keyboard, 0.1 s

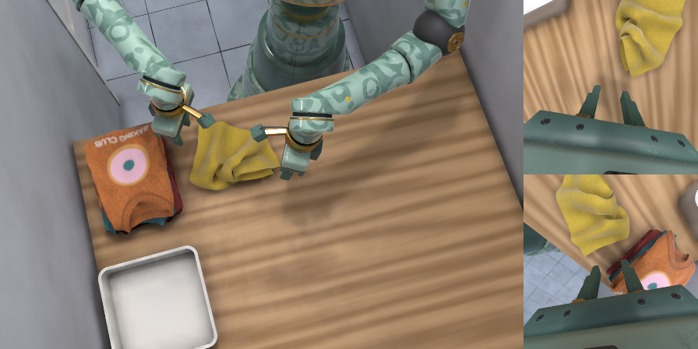R -187 1151 395, 2 99 -11, -28 -10 -95, 38. L 42 1138 314, -18 97 -17, 19 21 96, 37. Base. Camera 1302, -1 97 25, 100 1 0

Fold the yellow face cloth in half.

R> d7 f4 w11 q4 j1 x3 L> a3 f5 w9 i1 x2
